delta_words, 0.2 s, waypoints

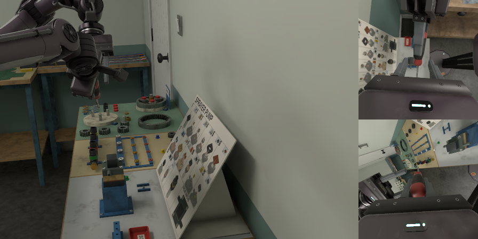R -233 277 1055, -9 59 80, -21 77 -60, 29. L -236 266 1100, 7 85 -53, -99 0 -12, 54. Base. Camera 646, -1 33 94, 100 3 0

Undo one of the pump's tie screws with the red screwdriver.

R right 8 down 5 away 10 tipnear 9 cw 7 tipleft 5 close 29 L left 15 down 14 away 135 tipaway 0 open 24
